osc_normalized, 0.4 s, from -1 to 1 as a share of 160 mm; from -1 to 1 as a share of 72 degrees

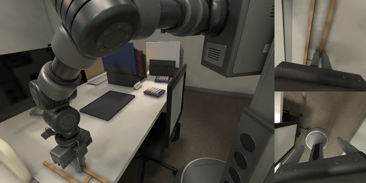R 351 -163 1034, 0 0 -100, 0 -100 0, 110. L -114 684 764, 0 0 -100, 85 -53 0, 9. Camera -436 486 1184, 90 -4 -43, -7 -100 -6

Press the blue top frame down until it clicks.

[0.000, 0.000, 0.000, 0.000, 0.000, 0.000, -1.00, 0.067, 0.106, -0.003, 0.000, 0.000, 0.000, 0.86]
